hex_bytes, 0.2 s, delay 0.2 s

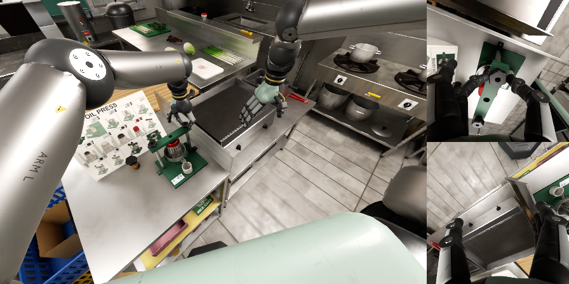R 183 394 439, 0 100 0, -97 0 -24, 126, tips 0 -75 145, 23 74 147, 0 74 147, -23 74 147. L -131 501 516, -1 100 -1, 85 0 -53, 29, tips 0 24 145, 23 -78 145, 0 -23 147, -23 -78 145. Base. Camera 726, 0 78 63, 100 0 0

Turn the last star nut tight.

8008008008008008000008008008008008008008008008008008008008098087FD7ED7FC2FBBA98008368058008008008007DE804800800800800800800
